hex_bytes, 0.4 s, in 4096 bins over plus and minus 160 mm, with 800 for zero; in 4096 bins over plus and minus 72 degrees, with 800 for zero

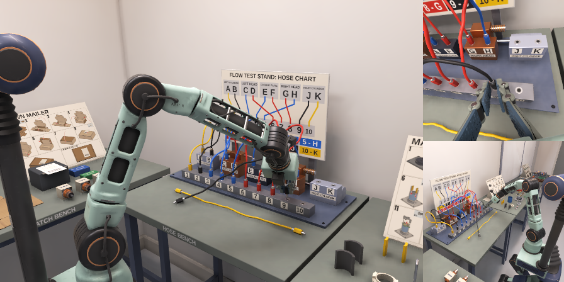R 220 482 1054, 25 74 62, 93 0 -37, 14. Base. Camera 572, -1 29 96, 100 4 0

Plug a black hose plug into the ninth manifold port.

78E7FE88280080A800FFF800800800
